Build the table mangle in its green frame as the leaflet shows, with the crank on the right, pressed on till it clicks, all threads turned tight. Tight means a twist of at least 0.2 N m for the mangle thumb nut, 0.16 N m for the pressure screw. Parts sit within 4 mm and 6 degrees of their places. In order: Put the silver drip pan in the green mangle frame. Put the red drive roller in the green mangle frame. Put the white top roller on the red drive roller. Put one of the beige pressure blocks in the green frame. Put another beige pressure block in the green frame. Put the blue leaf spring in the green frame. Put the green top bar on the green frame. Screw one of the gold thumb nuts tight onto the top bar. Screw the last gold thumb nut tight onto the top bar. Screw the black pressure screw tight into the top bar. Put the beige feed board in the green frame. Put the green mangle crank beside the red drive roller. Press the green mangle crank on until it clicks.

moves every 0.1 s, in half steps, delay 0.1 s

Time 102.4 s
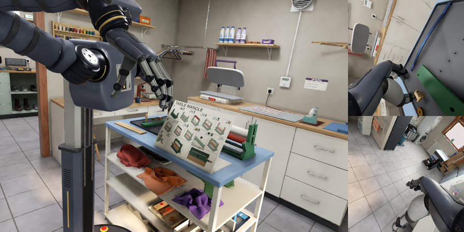C514 R485522365500600500596500474096t515488623i521606624m504606625r487607622l472604602e382481374 L492600684474591532421499439040t515480624i524426625m506426625r490460566l478461560e424510625

L455542539504478500500e502540500
L480538520
L495526505502496502500
L498512500
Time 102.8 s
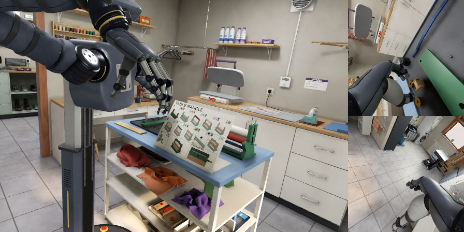C514 R485522365500600500596500474096t515488623i521606624m504606625r487607622l472604602e382481374 L483608691469590530430500429040t515480624i524426625m506426625r490460566l478461560e424518625

hold
hold
hold
L502512500500502498500
L504526498
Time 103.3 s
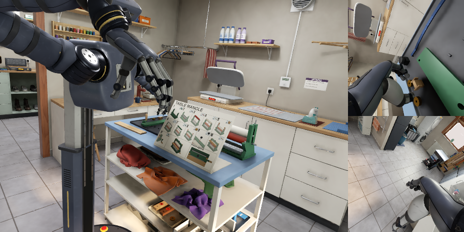C514 R485522365500600500596500474096t515488623i521606624m504606625r487607622l472604602e382481374 L483609691468590531430500429040t515480624i524426625m506426625r490460566l478461560e425519625

L504532498
L502532500
L498520500
L498506500
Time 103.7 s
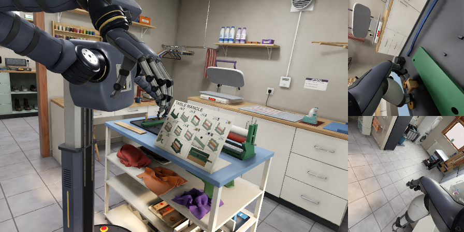C514 R485522365500600500596500474096t515488623i521606624m504606625r487607622l472604602e382481374 L484616691469590531429500429040t515480624i524426625m506426625r490460566l478461560e426523625

hold
Lt500496500i500504500m500504500
Lt500489500i500512500m500512500
Lt500489500i500512500
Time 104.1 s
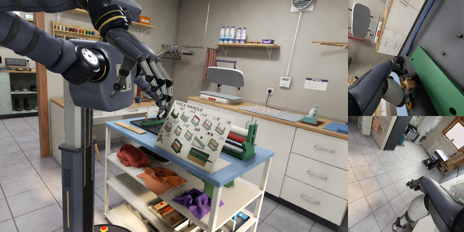C514 R485522365500600500596500474096t515488623i521606624m504606625r487607622l472604602e382481374 L483616691469590531429500429038t515480624i524427625m506426625r490460566l478461560e426524625

Lt500498500i499501500m500501500
Lt501487496i499504498m500503497r500500498l501500498
Lt503475491i498510496m500509495r500500497
Lt503471489i498514495m499513494r500500497l501500497
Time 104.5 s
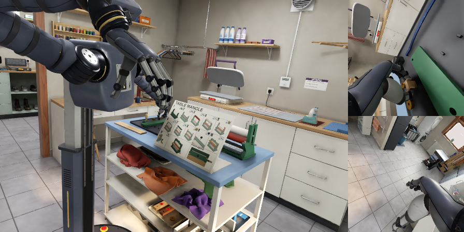C514 R485522365500600500596500474096t515488623i521606624m504606625r487607622l472604602e382481374 L483616691469590531429500429026t515474624i524433626m506432625r490460566l479461559e426524625

Lt503473490i498515495r500500497
Lt503473490i498516495m499515495r500500497l501500498
Lr500500497l500500498
Lr500500497l500500498
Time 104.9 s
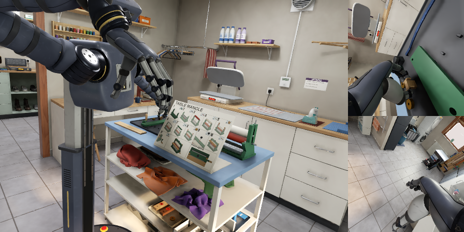C514 R485522365500600500596500474096t515488623i521606624m504606625r487607622l472604602e382481374 L483616691469590531429500429024t515472624i523433625m506433624r490460562l479461556e426524625

L500496500
L500484500r500499497l500499498
L500468498
L507444493500502500500
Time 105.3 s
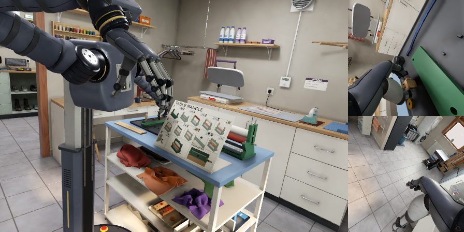C514 R485522365500600500596500474096t515488623i521606624m504606625r487607622l472604602e382481374 L483615691469590531429500429024t515472624i523433625m506433625r490460559l479460554e426523625

L518426486500506500500r499499499l500499498
L540430466500514500500
L565442447500520500500e500474502
Re500498500 L583450431498524500500t502472489r500499499e510480503
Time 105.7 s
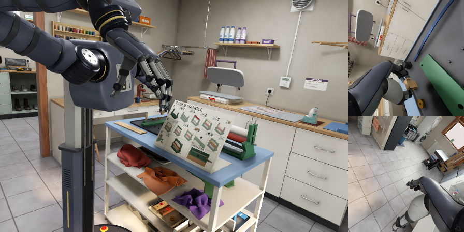C514 R485522365500600500596500474096t515488623i521606624m504606625r487607622l472604602e382481374 L488601687471590533426501433024t515472624i523433625m506433625r490459557l478459551e423513625

L592452424498526502500e519482506
L594454422500528502500
L596452421500528500500
L594452420500528500500
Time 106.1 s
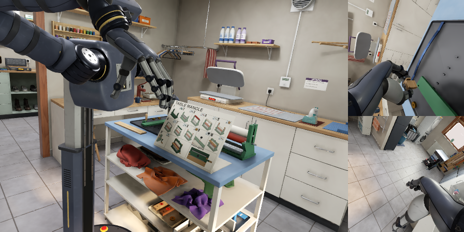C514 R485522365500600500596500473096t515488623i521606624m504606625r487607622l472604602e382481374 L507590671478590537414500449024t515472624i523433625m506433625r490458556l478459551e427510626

L594452422498530500500
L594452422498530500500e547500510
L594452422500528500500e549506510
L594452420500528500500e557506509
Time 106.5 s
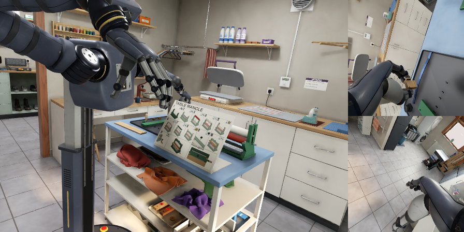C514 R485522365500600500596500473096t515488623i521606624m504606625r487607622l472604602e382481374 L528580654486590541405500469024t515472624i523433625m506433625r490458556l478459551e436507628

Re500494500 L594452420498528498500e562506507
L590456418498530500500e564512506
L591458414500530500500
L587468410500530500500
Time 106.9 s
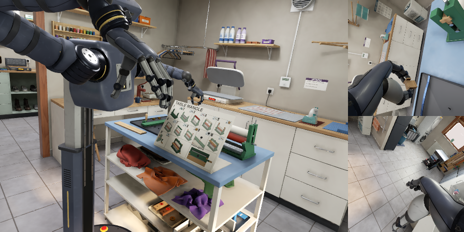C514 R485522365500600500596500474096t515488623i521606624m504606625r487607622l472604602e382481374 L549569637496590542400500490024t515472624i523433625m506433625r490458556l478459551e449509630

L586472405500530498500
L582476401500530498500
L578480399498530500500
L577484396498530500500
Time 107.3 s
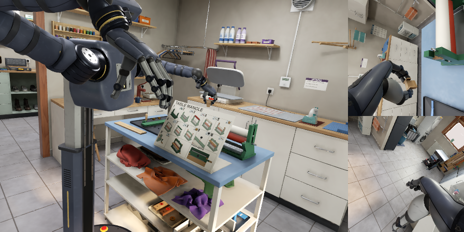C514 R485522365500600500596500474096t515488623i521606624m504606625r487607622l472604602e382481374 L568563616505590543401500513024t515472624i523433625m506433625r490458556l478459551e467511629

L575488392500530500500
L571492392500532500500
L571494392500532498500
L571492392500530498500
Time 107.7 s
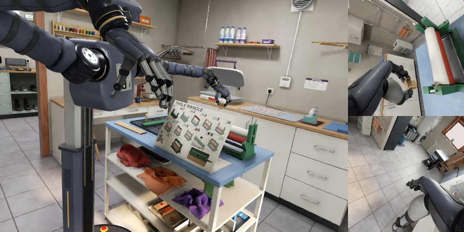C514 R485522365500600500596500473096t515488623i521606624m504606625r487607622l472604602e382481374 L585560592514591540406499535024t515472624i523433625m506433625r490458556l478459551e486513623

L571492392498530500500
L571492392498530500500e583498441
L571494392500530498500e578496435
L571490394500530498500
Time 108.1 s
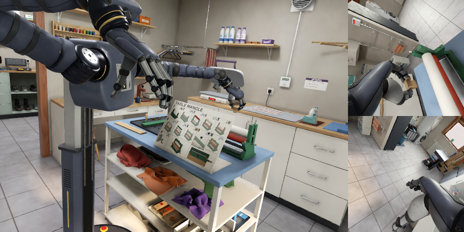C514 R485522365500600500596500473096t515488623i521606624m504606625r487607622l472604602e382481374 L601559569523591535417499556024t515472624i523433625m506433625r490458556l478459551e505515611

L566496399498530500500
L554510418498524500500
L537528442500516498500
L520536470500510498500
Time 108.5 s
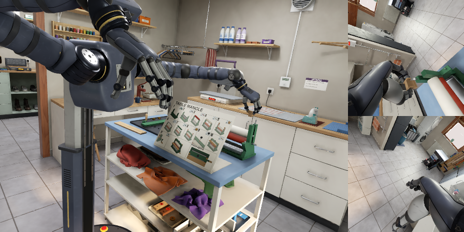C514 R485522365500600500596500473096t515488623i521606624m504606625r487607622l472604602e382481374 L615559547529591529430500572024t515472624i523433625m506433625r490458556l478459551e519516595

L507534493
L500520502
hold
L500500500t501472490m500514494r500499499
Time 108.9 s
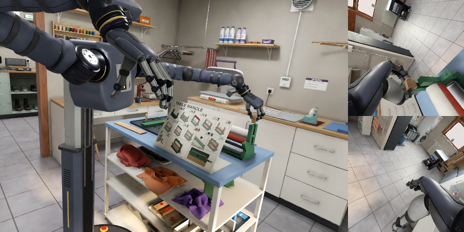C514 R485522365500600500596500474096t515488623i521606624m504606625r487607622l472604602e382481374 L618565543531591528434500575024t515472624i523433625m506433625r490458556l478459551e522519591

hold
L500502500
L502508500
L504516502498500498500
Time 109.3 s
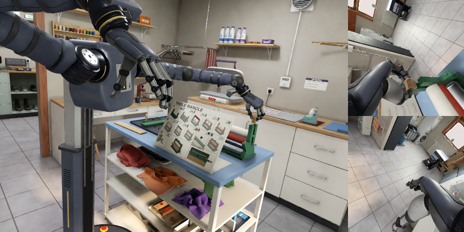C514 R485522365500600500596500473096t515488623i521606624m504606625r487607622l472604602e382481374 L618566543531591528434500575024t514472624i523434625m507433625r490457556l478459551e522519592

L502522500
L500524500
L500520500t504472489i499514496
L500516500
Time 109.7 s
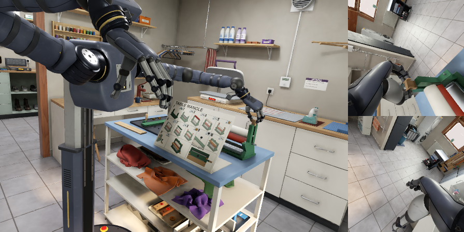C514 R485522365500600500596500474096t515488623i521606624m504606625r487607622l472604602e382481374 L619570543532591527434501575024t513472624i523434625m507433625r490457556l478459551e522521591

L500508500
hold
hold
L500502500500496498500
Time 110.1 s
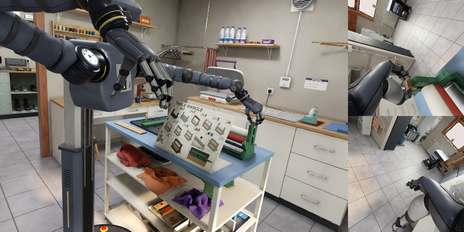C514 R485522365500600500596500474096t515488623i521606624m504606625r487607622l472604602e382481374 L619572543532591527434501575024t514472624i525434625m507433625r490457556l478459551e522522591

L500504500498492498500
L500504500498494500500
hold
Lt505472490
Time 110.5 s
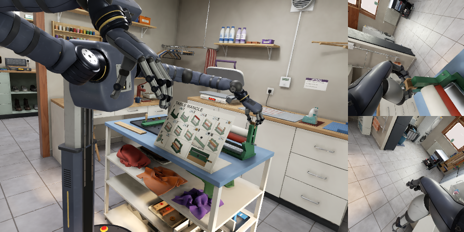C514 R485522365500600500596500474096t515488623i521606624m504606625r487607622l472604602e382481374 L619573543532591528431502572024t514472624i525434625m507433625r490457556l478459551e521522591

L500502498
hold
hold
hold
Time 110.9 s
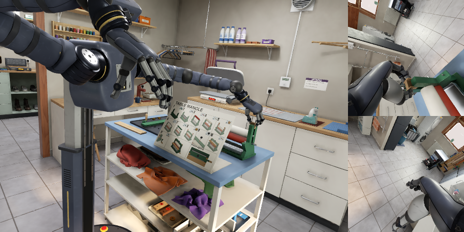C514 R485522365500600500596500474096t515488623i521606624m504606625r487607622l472604602e382481374 L619573543532591528431502572024t515472624i525434625m507433625r490457556l478459551e522522591

L500502502
hold
L498502502
L498504500
L500508500
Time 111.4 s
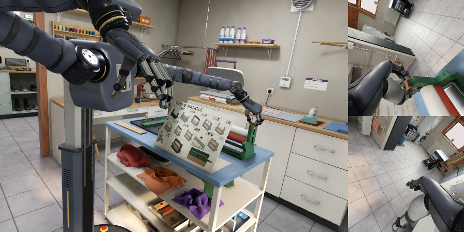C514 R485522365500600500596500474096t515488623i521606624m504606625r487607622l472604602e382481374 L619573543532591528431502572024t515472624i525434625m507433625r490457556l478459551e522522591

L500514500
L500518500
L500524500
L500528500
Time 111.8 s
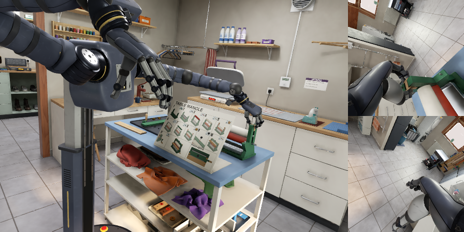C514 R485522365500600500596500474096t515488623i521606624m504606625r487607622l472604602e382481374 L619577543532591528431502572024t515472624i525434625m507433625r490457556l478459551e522523591

L500526500
L500520500e502502496
L500512500
hold
